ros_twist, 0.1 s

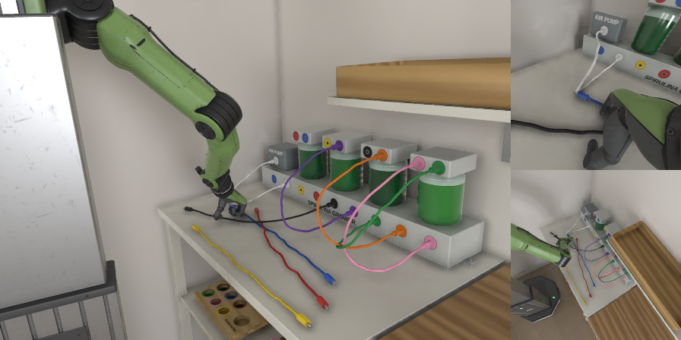R 256 -486 3, 27 21 -94, 32 -94 -12, 32, tips 16 17 107, 15 84 108, 6 44 74, -10 41 66. Base. Camera -884 -167 508, 90 -34 -28, -37 -93 -6

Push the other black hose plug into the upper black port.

twist: {linear: {x: 0.001, y: -0.012, z: 0.149}, angular: {x: 0.00, y: 0.00, z: 0.00}}
gripper: {position: 0.031}
thumb: {thumb_x: 0.000, thumb_y: 0.000, thumb_z: 0.000}
index: {index_x: 0.002, index_y: -0.037, index_z: -0.010}
middle: {middle_x: 0.000, middle_y: 0.000, middle_z: 0.000}
ring: {ring_x: 0.000, ring_y: 0.000, ring_z: 0.000}
cmd_vel: {linear: {x: 0.000, y: 0.000}, angular: {z: 0.00}}
